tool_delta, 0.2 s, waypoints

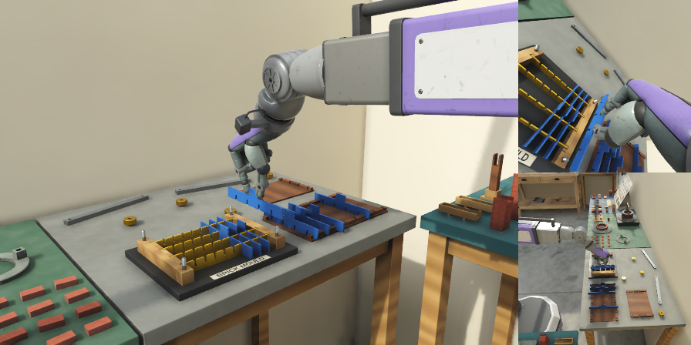R -14 240 748, 11 99 9, -63 0 78, 3, tips 15 30 122, 16 64 123, 7 32 70, -8 29 64, -17 30 57. Base. Camera 337, 0 27 96, 100 1 0

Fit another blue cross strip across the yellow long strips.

R555500496500497500497t501512496i501492499m500500500r499500499l501500501 B500500500
